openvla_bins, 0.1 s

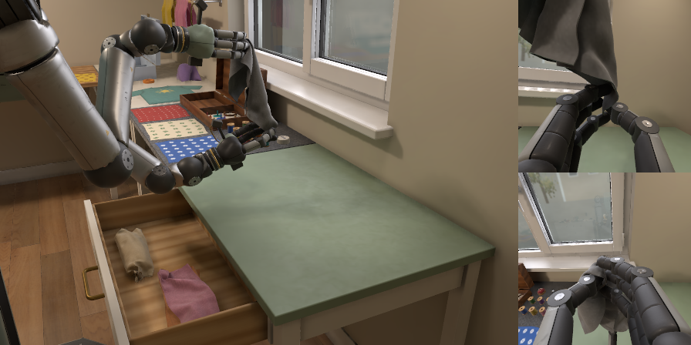R -47 -318 1171, 86 -7 51, 50 34 -80, 0, tips 0 -10 145, 23 -1 145, 0 7 149, -23 -2 146. L 26 -109 1249, 88 -46 11, 30 37 -88, 0, tips 0 7 145, 23 0 145, 0 -9 149, -23 3 145. Base. Camera 1327, -1 -92 -39

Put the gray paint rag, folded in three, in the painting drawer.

131 130 126 128 124 126 0 128 128 128 128 128 128 128 128 128 128 128 128 126 125 129 128 131 133 0 128 128 128 128 128 128 128 128 128 128 128 128 128 128 128
